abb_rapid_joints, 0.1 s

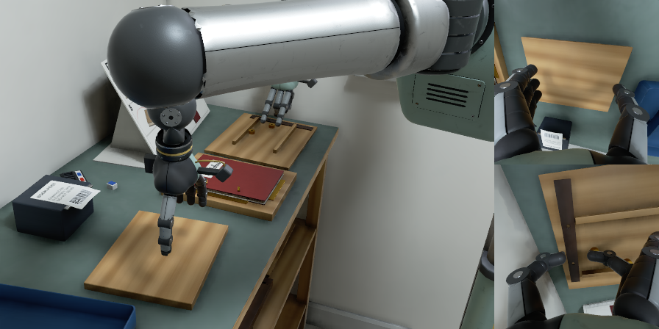R joints 80 47 -106 59 -67 7 7, 589 -441 41, -1 3 -100, -13 99 3, 30, tips 0 -25 129, 23 103 129, 0 23 130, -23 102 129. L joints 90 64 -109 120 -66 -7 72, 429 280 111, 4 -13 -99, -31 94 -13, 118, tips 0 69 145, 23 -67 147, 0 -67 147, -23 -67 147. Torso joints 816. Base. Camera -74 935 654, 44 -77 -46, -86 -51 5
T_ROB_R: MoveAbsJ [80.4,46.5,-105.6,59.3,-67.2,7.5,7.1], vmax, fine, tool0;
T_ROB_R: g_MoveTo 29.6;
T_ROB_R: Set_thumb [0.0,-24.5,128.9];
T_ROB_R: Set_index [23.0,102.7,129.2];
T_ROB_R: Set_middle [0.0,22.7,130.3];
T_ROB_R: Set_ring [-23.0,102.4,129.1];
T_ROB_L: MoveAbsJ [90.3,64.0,-108.7,120.3,-66.3,-7.1,71.9], vmax, fine, tool0;
T_ROB_L: g_MoveTo 118.0;
T_ROB_L: Set_thumb [0.0,68.8,145.1];
T_ROB_L: Set_index [23.0,-67.1,146.5];
T_ROB_L: Set_middle [0.0,-66.8,146.7];
T_ROB_L: Set_ring [-23.0,-66.7,146.9];
Set_torso [815.7];
Set_base [0.0,0.0,0.0];

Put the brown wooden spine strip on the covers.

T_ROB_R: MoveAbsJ [80.3,46.7,-105.5,59.6,-67.0,7.2,7.3], vmax, fine, tool0;
T_ROB_R: g_MoveTo 28.8;
T_ROB_R: Set_thumb [0.0,-24.6,129.1];
T_ROB_R: Set_index [23.0,102.7,129.3];
T_ROB_R: Set_middle [0.0,22.9,130.2];
T_ROB_R: Set_ring [-23.0,103.1,128.4];
T_ROB_L: g_MoveTo 118.1;
T_ROB_L: Set_thumb [0.0,68.7,145.2];
T_ROB_L: Set_index [23.0,-66.9,146.2];
T_ROB_L: Set_middle [0.0,-66.9,146.6];
T_ROB_L: Set_ring [-23.0,-66.7,146.8];
